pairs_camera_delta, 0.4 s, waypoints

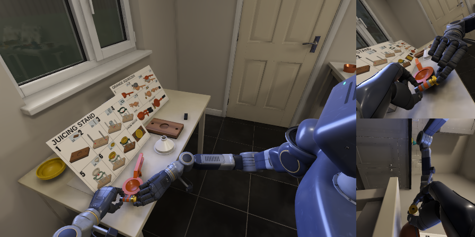R -149 310 667, -87 47 14, -10 12 -99, 18, tips 15 24 124, 15 70 126, 7 44 72, -10 40 66, -21 39 59. L -217 307 668, 22 43 88, -7 90 -43, 4, tips 15 -33 123, 16 -59 125, 7 -45 63, -10 -43 56, -22 -42 51. Base. Camera 671, -3 -82 -57

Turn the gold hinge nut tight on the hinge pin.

R: position x=+0 y=+3 z=-1 rotation rx=+37.8 ry=+1.1 rz=-3.6 grip=-1 thumb thumb_x=+0 thumb_y=+1 thumb_z=+0 index index_x=+0 index_y=+0 index_z=+0 middle middle_x=+0 middle_y=-1 middle_z=+1 little little_x=+0 little_y=+0 little_z=+0 | L: position x=+0 y=+0 z=+0 grip=-4 thumb thumb_x=+3 thumb_y=-28 thumb_z=-12 index index_x=+6 index_y=+29 index_z=-14 middle middle_x=+0 middle_y=+0 middle_z=+0 ring ring_x=+0 ring_y=+0 ring_z=+0 little little_x=+0 little_y=+0 little_z=+0 | base forward=+0 left=+0 turn_left=+0.0
